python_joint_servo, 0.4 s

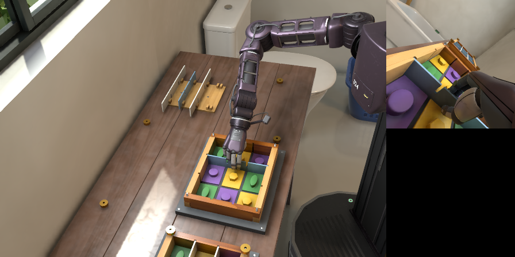R joints 79 35 -104 100 60 -25 19, 510 14 40, 13 14 -98, 48 86 19, 6, tips 13 30 103, 20 49 105, 7 49 106, -9 36 47, -18 35 43. Torso joints 651. Base. Camera 766 947 1076, -10 -74 -67, -98 20 -7
arm.servo_j([1.386, 0.609, -1.822, 1.741, 1.044, -0.442, 0.340])
arm.gripper.move(0.006)
arm.move_thumb(0.013, 0.030, 0.103)
arm.move_index(0.020, 0.049, 0.105)
arm.move_middle(0.007, 0.049, 0.106)
arm.move_ring(-0.009, 0.036, 0.047)
arm.move_little(-0.018, 0.035, 0.043)
torso.move(0.651)
base.move(0.000, 0.000, 0.000)

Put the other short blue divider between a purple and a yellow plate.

arm.servo_j([1.442, 0.621, -1.827, 1.778, 1.084, -0.466, 0.346])
arm.gripper.move(0.009)
arm.move_thumb(0.013, 0.029, 0.105)
arm.move_index(0.021, 0.049, 0.106)
arm.move_middle(0.005, 0.051, 0.106)
arm.move_ring(-0.009, 0.034, 0.054)
arm.move_little(-0.018, 0.033, 0.047)
